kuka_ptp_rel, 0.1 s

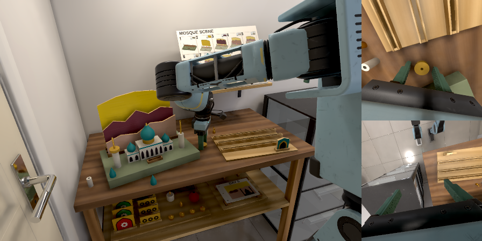R joints 100 38 -82 125 -86 97 -93, 341 -132 279, 0 0 -100, 0 100 0, 110. L joints 81 52 -101 91 -104 65 -81, 446 329 17, 0 0 -100, -82 57 0, 54. Torso joints 505. Base. Camera -337 633 513, 88 -23 -41, -28 -96 -5

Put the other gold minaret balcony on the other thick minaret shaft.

L: PTP_REL {A1 -0.08, A2 -0.01, A3 -0.01, A4 -0.12, A5 -0.01, A6 -0.09, A7 -0.08}
